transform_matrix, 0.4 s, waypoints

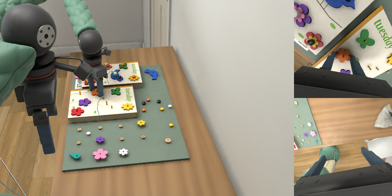R 494 -474 342, 0 0 -100, 0 -100 0, 110. L 593 109 48, 0 0 -100, 53 -85 0, 47. Camera 595 -1037 775, 14 82 -56, 98 -18 -1
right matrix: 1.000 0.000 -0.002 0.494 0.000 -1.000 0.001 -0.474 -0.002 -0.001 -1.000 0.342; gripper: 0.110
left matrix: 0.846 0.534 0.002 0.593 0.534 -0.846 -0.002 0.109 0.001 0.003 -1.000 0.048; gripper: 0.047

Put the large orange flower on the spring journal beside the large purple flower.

right matrix: 1.000 -0.001 -0.001 0.494 -0.001 -1.000 0.001 -0.474 -0.001 -0.001 -1.000 0.343
left matrix: 0.846 0.534 0.003 0.593 0.534 -0.846 -0.002 0.109 0.001 0.003 -1.000 0.049; gripper: 0.062
